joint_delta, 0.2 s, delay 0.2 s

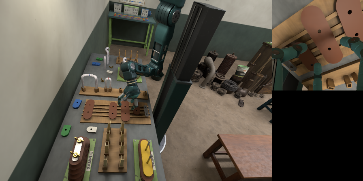R joints -40 -10 124 41 -104 110, 215 206 77, 0 0 -100, 55 -83 0, 67, tips 0 -33 152, 52 30 153, -29 17 152. Torso joints 761. Base. Camera 284 804 699, -12 -76 -64, -99 2 16

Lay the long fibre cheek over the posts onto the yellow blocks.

R498492446490547460499t500500500i500500500m500500500 B500500500
